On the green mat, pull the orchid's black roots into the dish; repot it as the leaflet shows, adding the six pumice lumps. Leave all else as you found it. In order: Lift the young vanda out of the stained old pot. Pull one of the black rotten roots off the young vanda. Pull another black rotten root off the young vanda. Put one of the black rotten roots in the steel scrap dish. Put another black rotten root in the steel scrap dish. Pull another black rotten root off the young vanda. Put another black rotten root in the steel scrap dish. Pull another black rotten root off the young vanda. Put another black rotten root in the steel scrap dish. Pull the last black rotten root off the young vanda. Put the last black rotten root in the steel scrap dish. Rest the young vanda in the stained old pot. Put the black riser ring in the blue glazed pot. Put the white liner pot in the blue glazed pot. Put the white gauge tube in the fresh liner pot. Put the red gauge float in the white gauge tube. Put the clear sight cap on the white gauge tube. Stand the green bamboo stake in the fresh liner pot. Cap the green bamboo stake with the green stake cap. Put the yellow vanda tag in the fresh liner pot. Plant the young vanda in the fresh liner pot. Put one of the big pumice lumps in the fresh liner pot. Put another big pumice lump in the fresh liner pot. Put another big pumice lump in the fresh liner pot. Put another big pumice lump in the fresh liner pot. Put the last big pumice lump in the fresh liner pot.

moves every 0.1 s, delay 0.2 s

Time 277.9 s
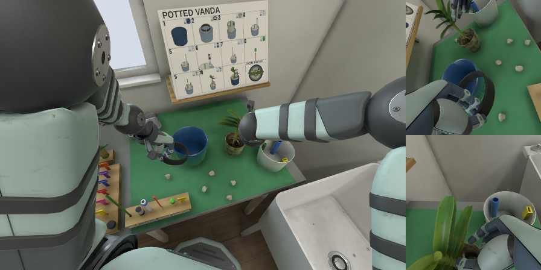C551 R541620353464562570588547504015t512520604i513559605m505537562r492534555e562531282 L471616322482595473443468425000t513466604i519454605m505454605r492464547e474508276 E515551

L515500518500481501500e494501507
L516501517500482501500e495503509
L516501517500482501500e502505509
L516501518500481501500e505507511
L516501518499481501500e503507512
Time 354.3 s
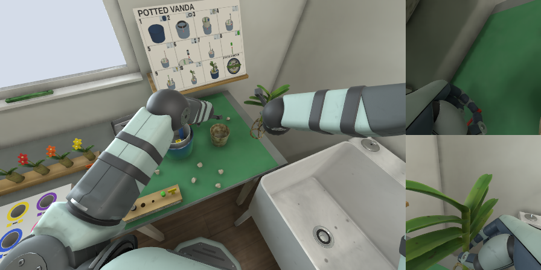C551 R558603360475571566594501535002t513528605i514546605m505538553r492536547e569525276 L495653390494600498525499403000t515469590i516455592m506462553r492465547e483559314 E515551

L530489506504499492500
L540485508505499489500
L545482509506499486500
L542479507506499484500
L535477505507499483500
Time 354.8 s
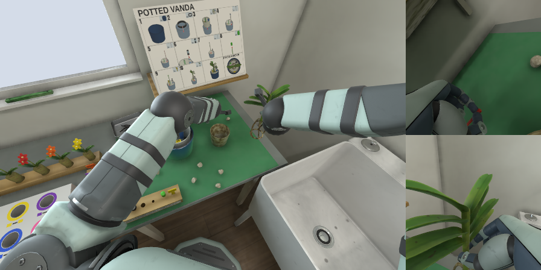C551 R558603360475571566594501535002t513528605i514546605m505538553r492536547e569525276 L512647394510599505527502404000t515469590i516455592m506462553r492465547e485560313 E515551

L525474502507499483500
L516474498507499483500
L506472495507498482500
L499472493507498482500e480474500
L494471492507499482500
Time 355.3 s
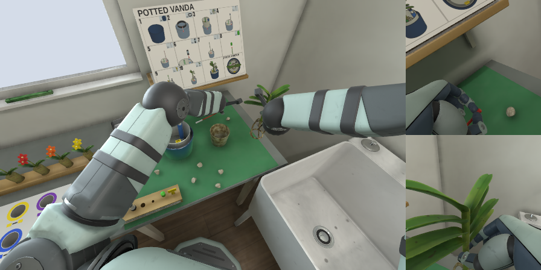C551 R558603360475571566594501535002t513528605i514546605m505538553r492536547e569525276 L526633395541590518531505405000t515469590i516455592m506462553r492465547e480551313 E515551

L492472490507499483500
L492472490507499483500
L492471491507499483500
L491471491506499482500
L492472490506499482500
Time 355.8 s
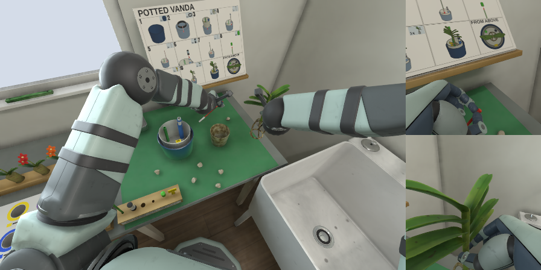C551 R558603360475571566594501535002t513528605i514546605m505538553r492536547e569525276 L523616391567568530535507407000t515469590i516455592m506462553r492465547e467538312 E515551

L491472490507499483500
L489472490507498483500
L484472489507498483500
L478473487507499483500
L469474484507499483500
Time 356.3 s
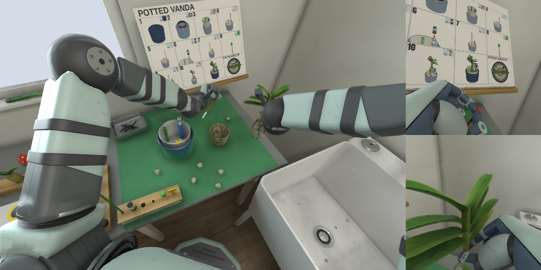C551 R558603361475571566594501535002t513528605i514546605m505538553r492536547e569525276 L517600387583539539540506409000t515469590i516455592m506462553r492465547e452532311 E515551

L462475482507499483500e470496494
L457477481506500485500e471498493
L455479481505500487500e469503495
L454480481505500487500e465508496
L455483482505500488500t500496499i502506496r500499499
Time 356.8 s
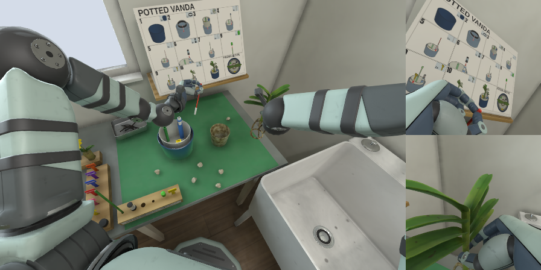C551 R558603361475571566594501535002t513528605i514546605m505538553r492536547e569525276 L496586378589510544544504410000t515469590i516455592m506462553r492465547e435530307 E515551

L465494485505500491500
L477503489504500493500e474525504
L489504495e484518503
hold
L502499498
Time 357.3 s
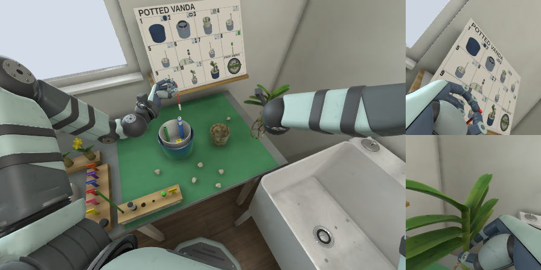C551 R559603361475571566594500535002t513528605i514546605m505538553r492536547e570525276 L479584372589494545545503411000t514469591i519456591m506462553r492464547e419538306 E515551

hold
hold
L500497498i498504497
L500496499t501496498
Li499503498r500500501
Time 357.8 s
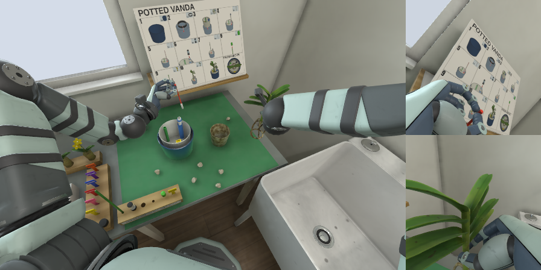C551 R559603361475571566594500535002t513528605i514546605m505538553r492536547e569525276 L479583372589494545545503411000t514469591i518456591m506462553r492464547e419538306 E515551

Rt501510497i502492497 L501498498t501497498i500502500m500500501r500501501
Li500501500
Lr500501501
Li500502500m500500501
Lr500500501
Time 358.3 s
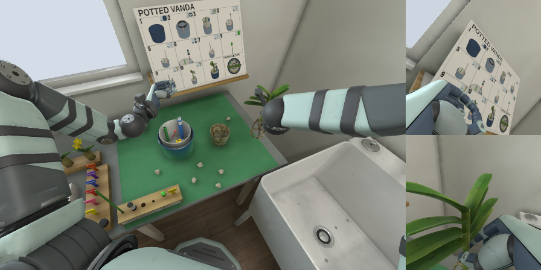C551 R559603361475571566594500535001t513528604i515547605m505538553r492536547e569525276 L479583372589494545545503411000t515467590i516458590m506462554r492465548e419538306 E515551

L502499498
Lt500498500i500501500m500500501r500500501
Lt500498499m500501502r500501502
hold
Li500502499
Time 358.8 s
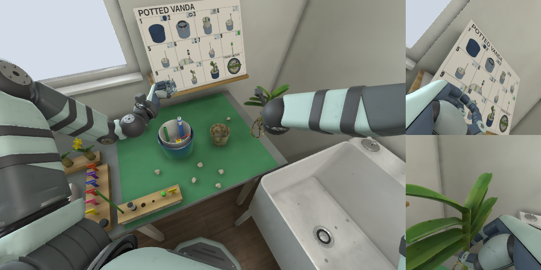C551 R559603361475571566594500535001t513529604i515547605m505538553r492536547e569525276 L479583372589494545545503411000t514467590i516458591m506463556r492465550e419538306 E515551

R499499499 Lm500500501
R487499502500498501500
R472499506499495501500
R459498509498493502500
R452497511498492502500
R449497511499491502500
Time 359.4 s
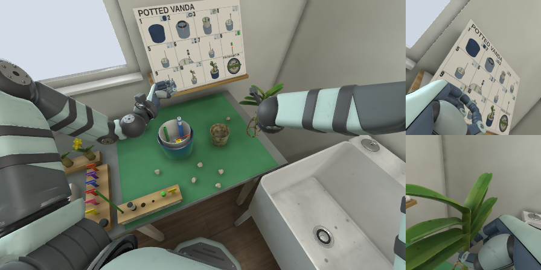C551 R550603363471571564592502540001t513529604i515547605m505538553r492536547e564526278 L479583372589494545545503411000t514467590i516458591m506463557r492466550e419538306 E515551

R451499511499491502500
R460502509499493502500
R470505506499495502500
R484504503
R496501500500499501500 Li500501499
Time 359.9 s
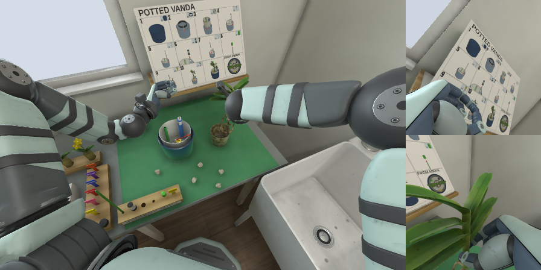C551 R524603369459572557585507553001t513529604i515547605m505538553r492536547e553530282 L479583372589494545545503411000t514467590i516458591m506463557r492466550e419538306 E515551

R501499498t502510497i500491497
hold
Li500501500
hold
hold
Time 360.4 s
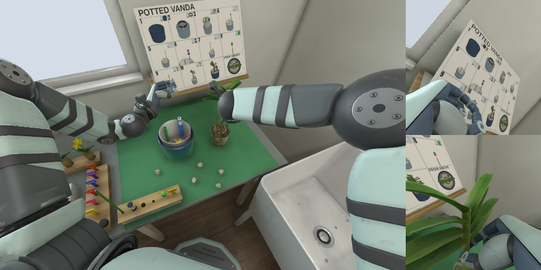C551 R522604370458571556584508554001t513529604i513547606m505538552r492536547e552531283 L479583372589494545545503411000t514467590i516458590m506463557r492466550e419538306 E515551

R502498498
hold
hold
hold
R501510499503500498500 Li500502499
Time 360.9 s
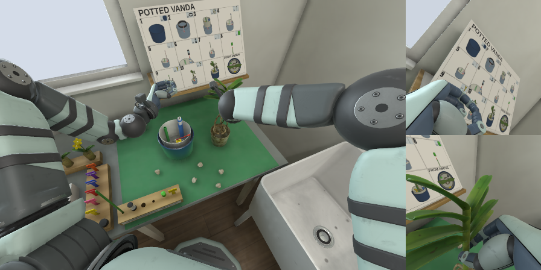C551 R522604369458571556584508554001t513529604i513547606m505538552r492536547e552530282 L479583372589494545545503411000t514467590i516458591m506463557r492466550e419538306 E515551

R502522498506500497500
R501530498505500498500
R501532498
R501531499e500524513
R500529498e506526513
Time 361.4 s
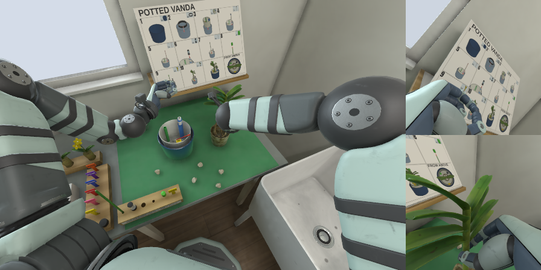C551 R522614369460569560584502554001t513529604i513547606m505538552r492536547e549538287 L479583372589494545545503411000t514467590i516458591m506463557r492466550e419538306 E515551

R501522498e505522510
R501514498
R501506499
Li500501499
hold
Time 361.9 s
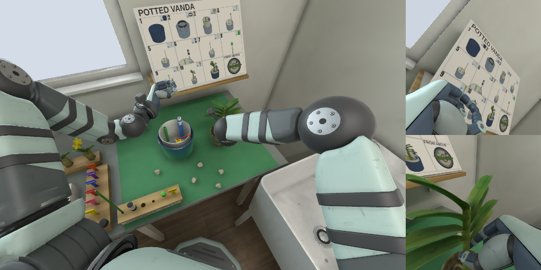C551 R522626369460569560584502554001t514529604i513547606m505538552r492536547e551546291 L479583372589494545545503411000t514467590i516458591m506463557r492466550e419538306 E515551

hold
R501501499t500507498i501493498 L501505497500503504500i500501500
R502501497t500502499i500498499 L501511494500507508500t500501500i500498501m500500502r500500502
R507503489t500499500i500501500 L500514492500510511500t500505500i499492501m500501503r500500504
R514503480 L500516492500511512500t500508501i498489501m500501503r500501505
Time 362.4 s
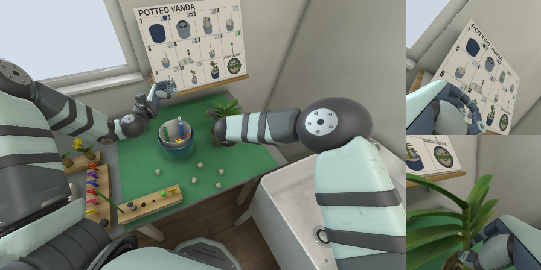C551 R522627369460569560584502554001t514529604i513547606m505538552r492536547e551546291 L479585371591498542542505409000t514467590i516458591m506463557r492466550e419537306 E515551

R519494473i500501500 L501517492501511513500t500507500i498490500m499500504
R520483470501499501500t500499500i500502500 L502518491501511513500i499495500
R518481473502495502500t499495500i499506500m500501503r500499504 L501517491500512513500
R514486478502490504500t499492500i499509500m500499504 L501517491500512513500
R509495486502486506500t499492500i499509500m500498507r500499504 L501517492500511513500
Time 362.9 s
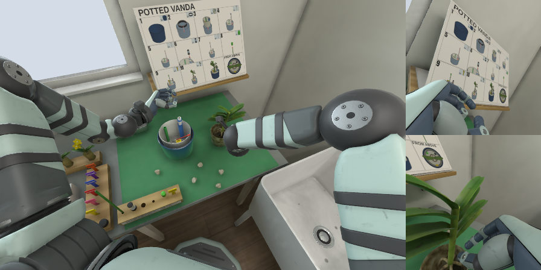C551 R530623357458568560583502555004t514527604i513549606m505538552r492536547e561537286 L480595367596519522520513403007t514475590i515446591m505464562r492467555e421536306 E515551

R504503492503485507500t499495500m500499504r500499505 L502518492500511513500
R502506496504484508500t499498500 L502518492500512513500
R501506496504484508500m500499503r500499504 L501518492500512513500
R501504495504484507500m500499503 L501517492500511513500
R501504496504484507500 L502517491500511513500
